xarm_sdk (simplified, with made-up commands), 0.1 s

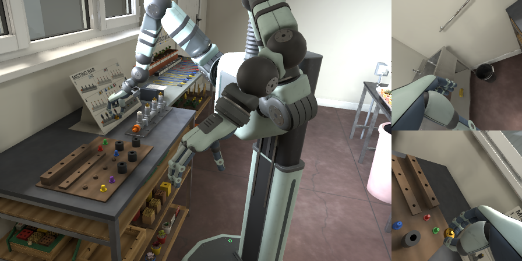R 406 -412 151, 2 -1 -100, 91 -41 2, 13, tips 13 25 104, 20 52 106, 6 50 105, -8 36 47. L 407 353 344, 0 0 -100, -100 0 0, 81, tips 13 10 103, 18 -89 104, 3 -89 105, -11 -90 102. Base. Camera 631 789 662, -40 -81 -43, -91 42 5
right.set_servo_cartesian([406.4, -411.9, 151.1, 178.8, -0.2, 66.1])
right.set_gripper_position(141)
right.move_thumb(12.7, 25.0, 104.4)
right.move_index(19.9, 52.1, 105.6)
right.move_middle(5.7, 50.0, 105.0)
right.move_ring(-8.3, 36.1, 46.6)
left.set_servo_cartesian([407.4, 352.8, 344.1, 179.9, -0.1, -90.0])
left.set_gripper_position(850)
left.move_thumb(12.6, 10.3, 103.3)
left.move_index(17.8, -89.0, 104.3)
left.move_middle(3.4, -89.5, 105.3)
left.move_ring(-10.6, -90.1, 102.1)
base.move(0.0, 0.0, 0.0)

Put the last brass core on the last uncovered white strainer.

right.set_servo_cartesian([368.0, -450.1, 155.4, 178.9, 0.3, 61.1])
right.set_gripper_position(1)
right.move_thumb(13.8, 37.2, 100.4)
right.move_index(19.2, 45.6, 103.5)
right.move_middle(5.4, 46.3, 103.5)
right.move_ring(-8.3, 36.2, 46.5)
left.set_servo_cartesian([407.3, 352.4, 344.2, 179.9, 0.0, -90.0])
